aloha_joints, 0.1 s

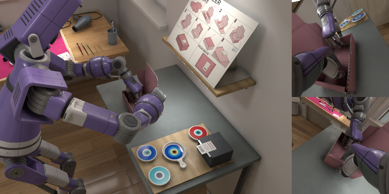R joints 84 34 -78 76 99 -56 -54, 509 -66 826, -5 0 -100, 9 100 0, 4, tips 15 35 123, 18 53 125, 4 55 124, -12 56 120. L joints 51 21 -30 90 53 -73 -35, 509 60 818, 0 -1 -100, -45 89 -1, 5, tips 16 -33 125, 15 -62 126, 7 -43 75, -10 -40 66. Torso joints 451. Base. Camera 45 -1029 1891, 33 67 -66, 90 -44 0
[0.897, 0.362, -0.531, 1.570, 0.921, -1.267, -0.607, 0.05, 0.016, -0.033, 0.125, 0.015, -0.062, 0.126, 0.007, -0.043, 0.075, -0.010, -0.040, 0.066, 1.461, 0.587, -1.361, 1.334, 1.723, -0.984, -0.939, 0.04, 0.015, 0.035, 0.123, 0.018, 0.053, 0.125, 0.004, 0.055, 0.124, -0.012, 0.056, 0.120, 0.451, 0.000, 0.000, 0.000]

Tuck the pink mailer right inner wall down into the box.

[0.890, 0.363, -0.536, 1.547, 0.919, -1.258, -0.623, 0.11, 0.014, -0.027, 0.126, 0.015, -0.061, 0.125, 0.007, -0.043, 0.074, -0.010, -0.040, 0.066, 1.473, 0.566, -1.375, 1.314, 1.703, -0.993, -0.921, 0.00, 0.017, 0.061, 0.112, 0.020, 0.034, 0.116, 0.004, 0.048, 0.121, -0.012, 0.055, 0.120, 0.451, 0.000, 0.000, 0.000]
